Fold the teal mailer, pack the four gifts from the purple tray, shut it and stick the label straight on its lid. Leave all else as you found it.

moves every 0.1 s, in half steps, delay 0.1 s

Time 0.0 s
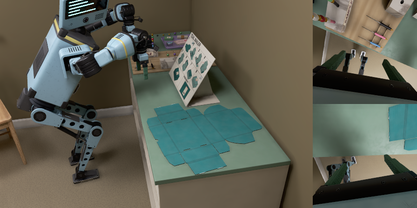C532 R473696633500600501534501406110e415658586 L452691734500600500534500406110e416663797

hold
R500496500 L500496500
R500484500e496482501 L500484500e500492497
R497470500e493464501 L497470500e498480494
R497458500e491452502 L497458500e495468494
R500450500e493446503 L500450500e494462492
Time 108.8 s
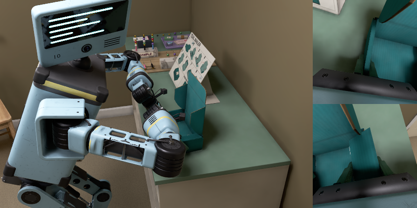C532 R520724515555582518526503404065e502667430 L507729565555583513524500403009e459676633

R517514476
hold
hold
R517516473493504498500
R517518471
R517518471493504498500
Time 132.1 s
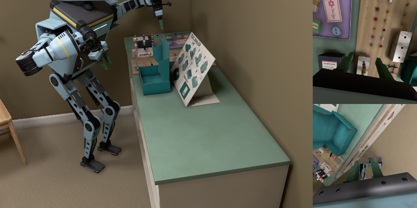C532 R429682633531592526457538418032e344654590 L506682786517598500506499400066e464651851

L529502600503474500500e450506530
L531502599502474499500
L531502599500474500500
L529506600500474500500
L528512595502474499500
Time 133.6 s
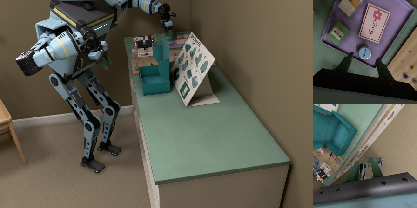C532 R429682633531592526457537418032e344653590 L519715828516598508542500409066e443651861

hold
L502532499
L503564500
L503560500
L500540500
L500530500
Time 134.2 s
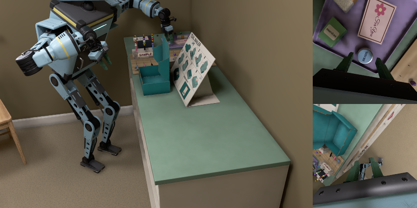C532 R429682633530592526457537418032e344653590 L519725828515599508542500409066e445651860

L500526500
L500516500
hold
hold
L500500500500500500460
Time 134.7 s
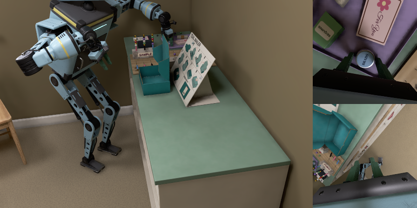C532 R429682633531592526457537418032e344653590 L520731828516598508542500409066e447651860

L500500500500500500460
L500500500500500500460
L500500500500500500490
L500500500500500500490
L500500500500500500490
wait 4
L500470500e487506506
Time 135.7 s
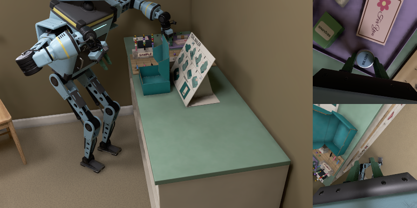C532 R429682633531592526457537418032e344653590 L519731828516598508542500409050e447651860

L500438500
L500414500
L500400500
L500394500
L500394500e500504500
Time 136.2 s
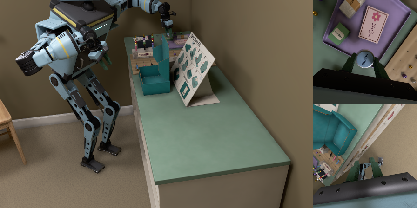C532 R429682633531592526457537418032e344653590 L519710828516598508542500409050e443651861

L500394497
L498396491
L489410468
L480428444500502500500
L474450420500506500500
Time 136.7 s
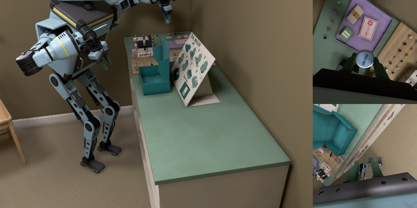C532 R429682633531592526457537418032e344653590 L518684824516598507542500409050e445650860

L470468406500506500500
L466478401500506500500
L465480400498506501500
L467482398498506501500
L467486398500506500500
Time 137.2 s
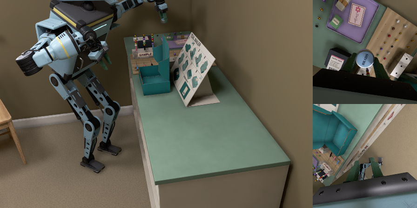C532 R429682633530592526457537418032e344653590 L509675798517598506537500407050e457650855

L465490400501506502500
L465494400498506501500
L465502400498504501500e571494438
L464506401500504500500e567488430
L461508401500506500500e565486424
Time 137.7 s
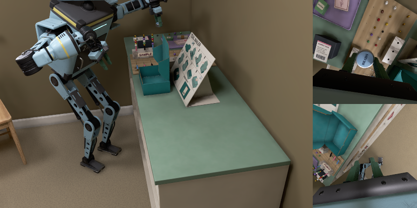C532 R429682633531592526457537418032e344653590 L499674771517598506533500406050e476649840

L459512402498506501500e558480422
Re500500500 L459514402498504501500e548466420
L459514402498504501500e540454416
L458516403500506500500e539462405
L456516404e535472400
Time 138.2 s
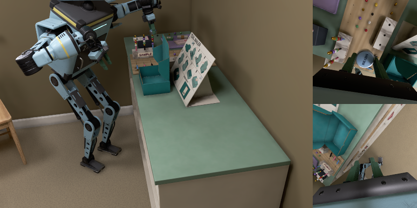C532 R429682633530592526457537418032e344653590 L488677744517598506528501404050e491642818

L453514404497504500500e525466400
L452512405497504500500e517464397
L452512405498504501500
L456514404498504501500
L473526403500506500500
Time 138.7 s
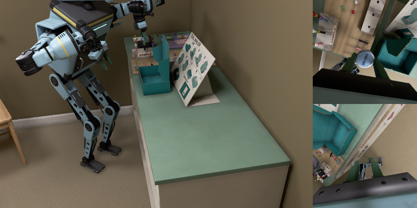C532 R429682633531592526457537418032e344653590 L475681718517598505525500403050e498634789

L490536402500508500500
L506546405498510501500
L520552410497510500500e493524428
L532554415499508498500e490524436
L541554418499508498500e489530442
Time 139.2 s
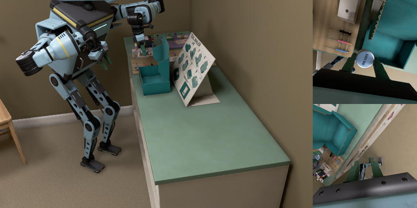C532 R429682633530592526457537418032e344654590 L475693693517598504518501402050e497638764

L555554425e491534454
L565554434e490534459
L572554442e490542462
L568546448e488540463
L545530466
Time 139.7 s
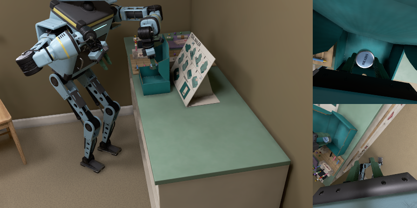C532 R429682633531592526457537418032e344654590 L490707674517599503515501401050e494647750

L520512486
hold
hold
hold
hold
L500540503
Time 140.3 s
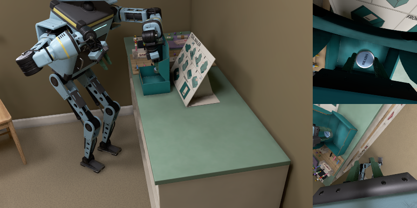C532 R429682633531592526457537418032e344654590 L494710671518598502515500401050e493650747

L499580506
L501594504
L501580502
L500558500e495526494
L500534500500500500514
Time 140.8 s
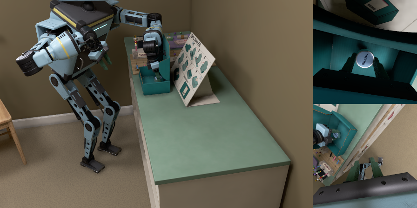C532 R429682633530592526457537418032e344654590 L494727672517598503515500401050e492661746

L498520501501500502512
hold
hold
hold
hold
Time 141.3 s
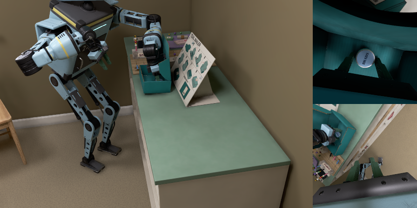C532 R428682633531592526457537418032e344654590 L494730671518598502515500401062e492662746

L501482504
L497450503500500500500
L476422496501500494500
L448412493501500489497e493444482
L436412500501502486500e492440483
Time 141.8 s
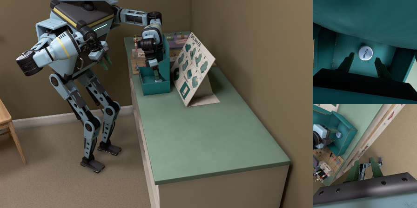C532 R429682633530592526457537418032e344654590 L491719671520598503515500401062e492657746

L441416517503502487500e495446494
L457428548502502493500e510454528
L470438578502504499500
L476444591500504500500
L475446593501504502500
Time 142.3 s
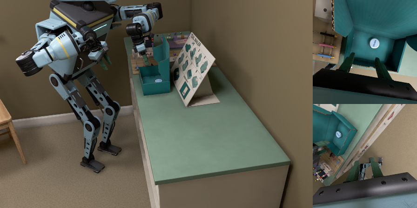C532 R429682633531592526457538418032e344654590 L478699683528596503512499401059e494643750

L477446593501506502500
L481446595501506502500
L487452598501506502500e506454590
L499460601e498448599
L519472600503504500500e499474614
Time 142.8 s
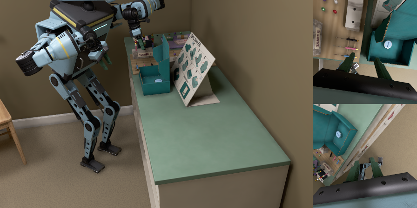C532 R429682633531592526457538418032e344654590 L473684708528596501506499400059e498634772

L539488599501504502500e496506622
L552496597501504502500e489518627
L557500596501504502500
L558502594501504502500
L555502594500504500500
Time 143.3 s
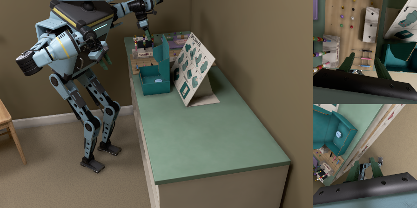C532 R429682633531592526457538418032e344654590 L485682734527596500502499400059e495634805

L552502597502504499500
L550502596502504499500
L542502600
L535500603500504500500
L529500605
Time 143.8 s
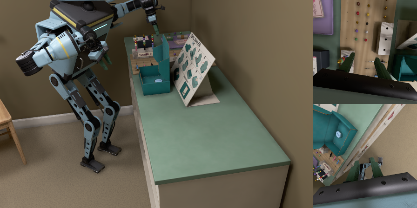C532 R429682633531592526457538418032e344654590 L498682761528596499499499400059e481645835

L524502606502504499500
L520502607502504499500
L517500607501504502500
L517500607501504502500e417530547
Re503504500 L517502607502504499500e421534536
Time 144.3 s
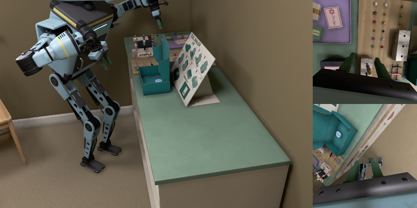C532 R429682633531592526457538418032e344654590 L504682790527596498495499400059e457653855

L518502609502504499500
L518500609
L517502607500504500500e443520515
Re498496501 L517500607e452520513
L517500607502504499500e458518508
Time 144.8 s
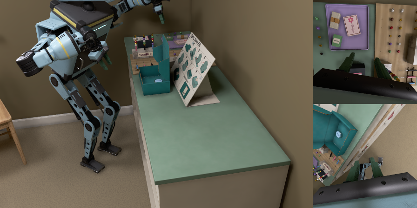C532 R429682633530592526457538418032e344654590 L509683820527596497491499400059e437660862

L518502609502504499500e468508505
L518504609e477506503
L516508605502504499500e486506501
L515534588
L511564568500502500500
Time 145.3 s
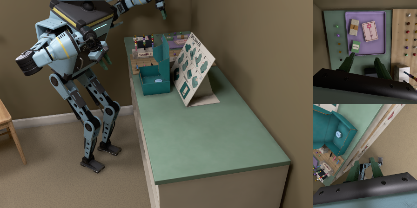C532 R429682633531592526457537418032e344653590 L514684849528596496487500401059e429663864

L507588538
L503604513e474518500
L502608499e479520499
L499598496e486516499
L500562497e492510499
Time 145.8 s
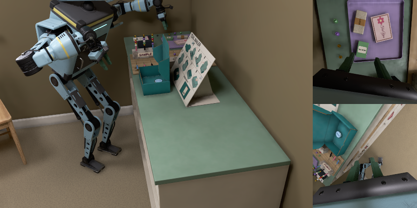C532 R429682633531592526457537418032e344654590 L515710856527596496487500401059e424667864

L500524497
hold
L500500500
hold
hold
L513530507500498500500
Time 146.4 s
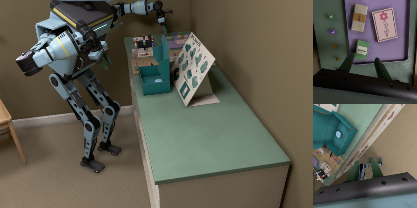C532 R429682633531592526457537418032e344654590 L515715856527596496487500401059e423668864

L527558514500496500500
L523558512
L511542507e510510497
L503532500
L502528499
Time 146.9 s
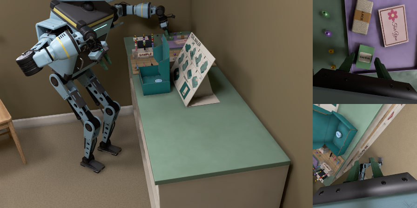C532 R429682633530592526457537418032e344654590 L519727858527596497488500401059e427669863

L500518500
hold
hold
L500498500500500500460
L500500500500500500460
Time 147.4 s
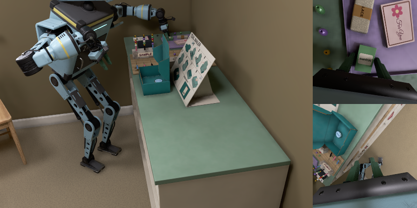C532 R429682633531592526457537418032e344654590 L519731858527596497488500401059e427669863

L500500500500500500460
L500500500500500500490
L500500500500500500490
L500500500500500500490
L500500500500500500490
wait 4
L500470500
L500438500e498494501
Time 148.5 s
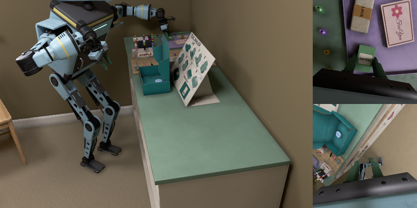C532 R429682633531592526457537418032e344654590 L519730858527596497488500401043e427669863

L500412500e498494501
L500398500e504488502
L500394500e507482502
L500394500e518482501
L500394497e523480500
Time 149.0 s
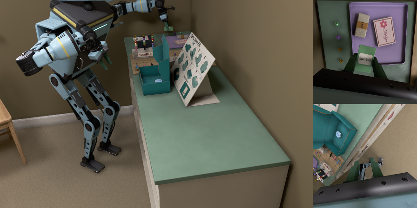C532 R429682633531592526457537418032e344654590 L519707858528596496489500401043e427666864

L498396491e524484498
L490410465503498500500e522488498
L483430437
L478454415500498500500
L473476403498496501500e504478502
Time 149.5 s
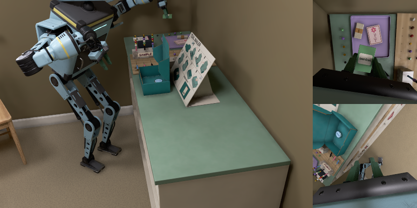C532 R429682633531592526457537418032e344654590 L517682850528596498490501401043e432663863

L474484398e510480500
L476484394498498501500e523488497
L479484394498498501500e538488493
L481486394500496500500e545486489
L481488394e554484484
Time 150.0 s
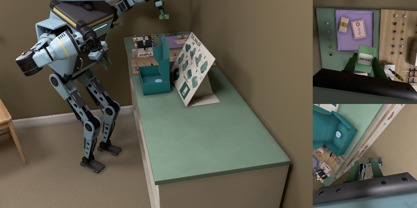C532 R429682633530592526457537418032e344654590 L510676823527596498492501400043e437658862

L479488394498498501500e560482479
L479488394498498501500e567480474
L478488397498496501500
L477490395
L476494394500498500500
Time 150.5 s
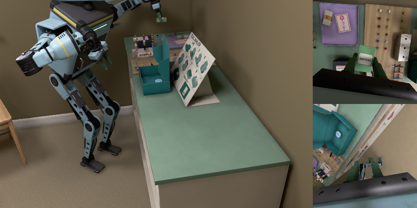C532 R429682633530592526457537418032e344654590 L505673795527596499496501400043e455653856

L474496395500496500500
L471498397e577468433
L470502399498498501500e573466428
L468502400499496498500e571466419
L465506400e570472408
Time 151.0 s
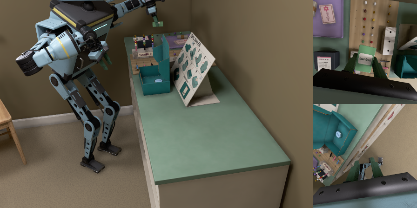C532 R429682633530592526457537418032e344654590 L497672766527596500499501400043e477645839

L462510399498496501500e562470398
L459514402498496501500e554472395
L456516404500496500500e547474393
L455518406e536470389
L453520407498496501500e526472389
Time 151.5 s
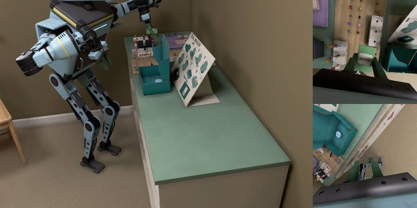C532 R429682633531592526457537418032e344654590 L486675739528596501502501400043e493637812

L452520405497496500500e519478387
L453524407499496498500
L465530405500496500500
L480536405498496501500
L497544407498494501500
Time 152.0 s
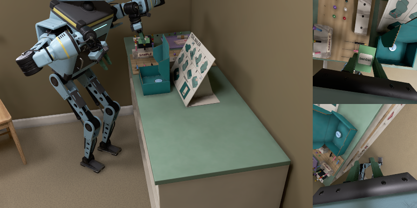C532 R429682633530592526457537418032e344654590 L474681714528596503506501400043e498632780

L511550409497492500500
L521554408499492498500e488524422
L524552409499494498500
L525548407499496498500
L530546406
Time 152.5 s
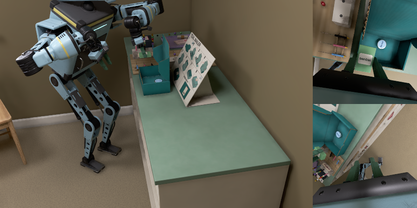C532 R429682633530592526457537418032e344654590 L476695689527596504513501401043e495639756

L531544405
L530542404498500501500
L530540406e461526429
L527538416e458522436
L518522446
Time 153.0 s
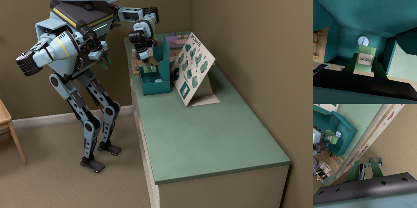C532 R429682633530592526457537418032e344654590 L483707663526596505515501401043e486647736

L511508478
hold
L504500502
hold
hold
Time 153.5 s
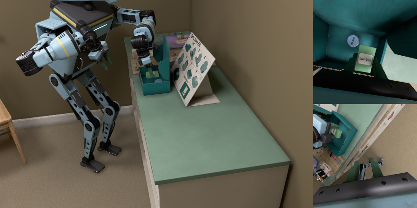C532 R429682633531592526457537418032e344654590 L486710656527596504514500401043e482649730

L497540503
L495578504
L495592504
L498580501e495540497
L500560500e493526495
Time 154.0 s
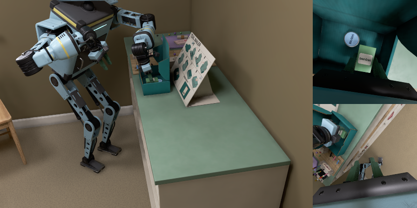C532 R429682633530592526457537418032e344654590 L485723656527596504514500401043e482657730

L500534500499500498514
L500514500499500498511
L500504500500500500500
hold
hold
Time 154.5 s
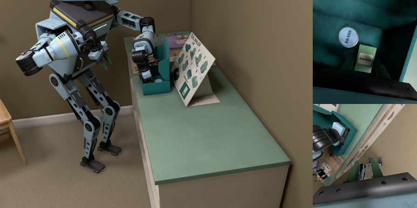C532 R429682633531592526457537418032e344654590 L485731656528596504514500401054e481661729

hold
L500470500
L497438500
L494410499
L490400503500500500503e506442508
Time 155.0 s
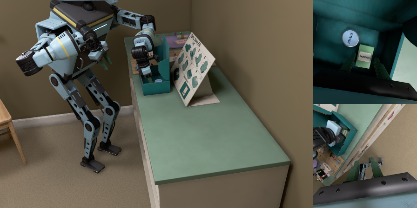C532 R429682633531592526457537418032e344654590 L484723656527596504514500401054e482658730

L487402526
L482418554500502500500
L480436578501504502500
L477450593501504502500
L477456599e536466579
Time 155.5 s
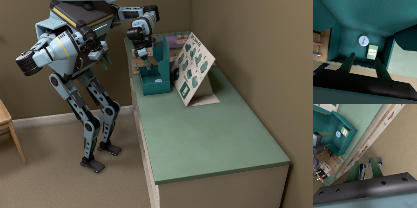C532 R429682633531592526457538418032e344654590 L480700669527596503512500401057e488644739

L475456600503504500500
L475456600503504500500
L477458599501504502500
L481458600501504502500
L486460604501504502500
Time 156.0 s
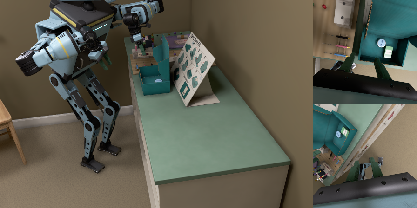C532 R429682633531592526457538418032e344654590 L474688696528596502508499400057e496637760

L500468605e509482601
L515476604501502502500e504488610
L535486600501504502500
L550496596503504500500
L558502594
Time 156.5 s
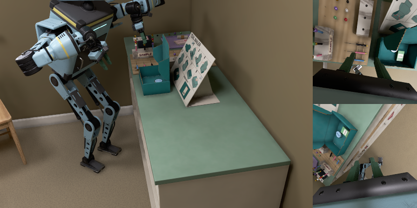C532 R429682633531592526457538418032e344653590 L478681723528596501505499400057e498634789

L560502593500502500500
L558502594500504500500
L557500596
L552500597502504499500
L550502596
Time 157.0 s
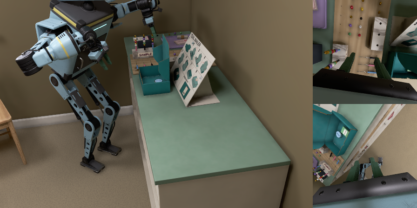C532 R429682633531592526457538418032e344653590 L494682749528596500502500400057e489642822

L548502598500502500500
L546502599501504502500
L546500599
L548500600502502499500
L548500600500504497500
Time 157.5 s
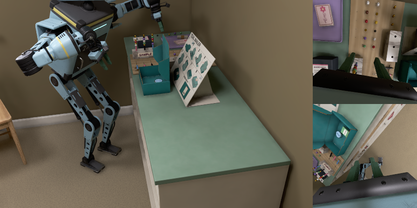C532 R429682633531592526457538418032e344653590 L507682776527596500499500400057e471649845

L546500599500504500500e440520543
L546500599500502500500e450520533
L546502599502502499500e457516527
L546500599502504499500e464510522
L546502599e469508515
